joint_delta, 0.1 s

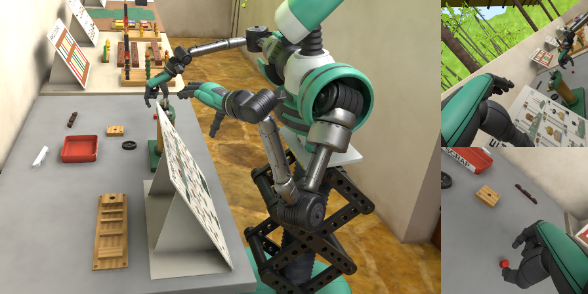R joints 123 93 -124 111 70 -47 28, 487 -421 889, -1 2 -100, 100 -3 -1, 24, tips 15 19 124, 15 74 125, 6 43 75, -10 41 66, -21 39 60. L joints 30 27 25 129 92 -94 -20, 410 206 1118, 31 -52 -80, -41 69 -60, 96, tips 15 12 123, 21 -106 124, 4 -106 125, -13 -107 122, -28 -104 102. Torso joints 230. Base. Camera 578 1174 1536, -20 -86 -46, -98 19 7

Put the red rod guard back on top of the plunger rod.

R481500490477506537470501t500500500i500500500m500500500l500500500 B500500500
